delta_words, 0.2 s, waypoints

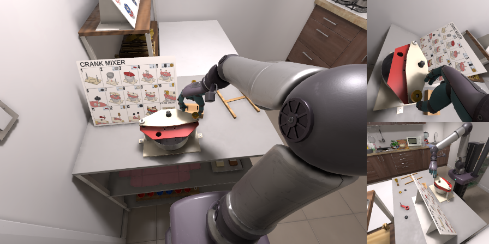R 30 474 440, 1 100 0, -92 1 39, 51, tips 19 8 125, 24 74 126, 6 74 125, -10 40 66, -21 39 60. Base. Camera 633, 0 78 62, 100 0 0

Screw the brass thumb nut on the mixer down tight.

R right 6 down 1 near 28 cw 1 open 1t511500499i500500500m500500500r500500500l500500499 B500500500
